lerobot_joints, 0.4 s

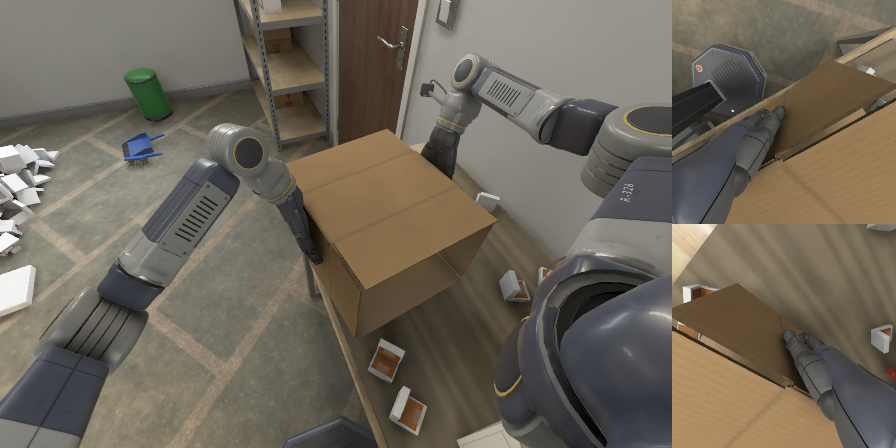R joints 52 94 -102 47 126 -100 79, 513 -334 235, -21 89 -41, -9 -44 -90, 29, tips 56 104 74, 27 143 96, 4 154 101, -17 145 97, -40 123 85. L joints -2 63 -51 73 68 -90 162, 486 -160 235, 7 -91 -41, 21 -39 90, 31, tips 57 -103 75, 27 -145 96, 4 -154 101, -18 -145 97, -40 -123 85. Torso joints 622. Base. Head -20 50. Camera 107 -29 678, 60 -22 -77, -34 -94 0
{"right_j1.pos": 51.8, "right_j2.pos": 93.5, "right_j3.pos": -102.2, "right_j4.pos": 47.0, "right_j5.pos": 126.2, "right_j6.pos": -99.6, "right_j7.pos": 78.7, "right_grip.pos": 31, "right_thumb_x.pos": 55.8, "right_thumb_y.pos": 104.1, "right_thumb_z.pos": 74.1, "right_index_x.pos": 27.3, "right_index_y.pos": 143.4, "right_index_z.pos": 96.1, "right_middle_x.pos": 4.4, "right_middle_y.pos": 153.7, "right_middle_z.pos": 101.4, "right_ring_x.pos": -17.5, "right_ring_y.pos": 144.9, "right_ring_z.pos": 97.3, "right_little_x.pos": -40.2, "right_little_y.pos": 122.6, "right_little_z.pos": 85.2, "left_j1.pos": -1.9, "left_j2.pos": 62.7, "left_j3.pos": -51.2, "left_j4.pos": 73.4, "left_j5.pos": 68.3, "left_j6.pos": -90.5, "left_j7.pos": 162.0, "left_grip.pos": 33, "left_thumb_x.pos": 56.9, "left_thumb_y.pos": -103.3, "left_thumb_z.pos": 74.7, "left_index_x.pos": 27.1, "left_index_y.pos": -144.6, "left_index_z.pos": 95.7, "left_middle_x.pos": 4.2, "left_middle_y.pos": -154.5, "left_middle_z.pos": 100.5, "left_ring_x.pos": -17.7, "left_ring_y.pos": -145.5, "left_ring_z.pos": 96.6, "left_little_x.pos": -39.9, "left_little_y.pos": -122.7, "left_little_z.pos": 85.4, "t1.pos": 621.6, "forward.pos": 0.0, "left.pos": 0.0, "turn_left.pos": 0.0, "pan.pos": -20.0, "tilt.pos": 50.0}

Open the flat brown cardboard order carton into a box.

{"right_j1.pos": 53.0, "right_j2.pos": 95.2, "right_j3.pos": -101.3, "right_j4.pos": 55.4, "right_j5.pos": 130.1, "right_j6.pos": -94.3, "right_j7.pos": 89.3, "right_grip.pos": 27, "right_thumb_x.pos": 55.8, "right_thumb_y.pos": 104.3, "right_thumb_z.pos": 74.2, "right_index_x.pos": 26.3, "right_index_y.pos": 142.4, "right_index_z.pos": 98.0, "right_middle_x.pos": 4.3, "right_middle_y.pos": 147.5, "right_middle_z.pos": 107.9, "right_ring_x.pos": -16.8, "right_ring_y.pos": 141.2, "right_ring_z.pos": 101.5, "right_little_x.pos": -40.1, "right_little_y.pos": 122.6, "right_little_z.pos": 84.6, "left_j1.pos": 1.9, "left_j2.pos": 64.6, "left_j3.pos": -48.7, "left_j4.pos": 69.6, "left_j5.pos": 73.0, "left_j6.pos": -94.0, "left_j7.pos": 151.4, "left_grip.pos": 16, "left_thumb_x.pos": 56.7, "left_thumb_y.pos": -104.3, "left_thumb_z.pos": 74.7, "left_index_x.pos": 26.1, "left_index_y.pos": -141.7, "left_index_z.pos": 98.6, "left_middle_x.pos": 4.2, "left_middle_y.pos": -149.3, "left_middle_z.pos": 106.0, "left_ring_x.pos": -17.8, "left_ring_y.pos": -141.9, "left_ring_z.pos": 100.3, "left_little_x.pos": -40.0, "left_little_y.pos": -122.4, "left_little_z.pos": 85.7, "t1.pos": 622.6, "forward.pos": 0.0, "left.pos": 0.0, "turn_left.pos": 0.0, "pan.pos": -20.2, "tilt.pos": 50.0}
